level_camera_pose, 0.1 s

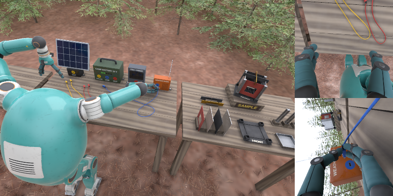R 148 886 1066, 97 15 16, -17 98 8, 2, tips 0 -11 144, 12 6 147, -12 11 146. L -611 701 929, 0 100 0, 99 0 -15, 126, tips 0 75 145, 12 -74 147, -12 -74 147. Base. Camera 950, 5 68 73, 100 -8 0
R537721517597515516483598508002t500500500i500500500m500500500 L347675482500600500599500485126t500500500i500500500m500500500 B500500500

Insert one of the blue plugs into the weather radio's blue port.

R537724518598513516486599509000t500534477i500470482m500471484
